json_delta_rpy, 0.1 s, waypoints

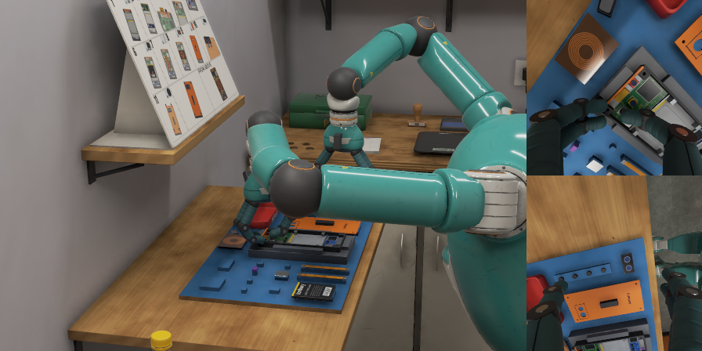R 384 -145 981, 0 0 -100, -99 17 0, 126, tips 0 -75 146, 12 74 147, -12 74 147. L 503 83 937, 0 -1 -100, -77 -64 0, 16, tips 0 16 129, 12 -16 131, -12 -17 131. Base. Camera 89 1681 1602, 24 -92 -30, -97 -25 -2

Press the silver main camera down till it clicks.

{"right": {"position": {"x": 1.4, "y": 0.4, "z": -0.2}, "rotation": {"roll": 0.0, "pitch": 0.1, "yaw": 0.0}, "thumb": {"thumb_x": 0.0, "thumb_y": 0.1, "thumb_z": 0.0}, "index": {"index_x": 0.0, "index_y": -0.1, "index_z": 0.0}, "middle": {"middle_x": 0.0, "middle_y": -0.1, "middle_z": 0.0}}, "left": {"position": {"x": 1.4, "y": 3.4, "z": 2.0}, "rotation": {"roll": 0.9, "pitch": 0.2, "yaw": -0.6}, "grip": 0.27, "thumb": {"thumb_x": 0.0, "thumb_y": 15.0, "thumb_z": 8.0}, "index": {"index_x": 0.0, "index_y": -8.0, "index_z": 3.0}, "middle": {"middle_x": 0.0, "middle_y": -4.0, "middle_z": 0.0}}, "base": {"forward": -0.6, "left": 0.1, "turn_left": 0.0}}
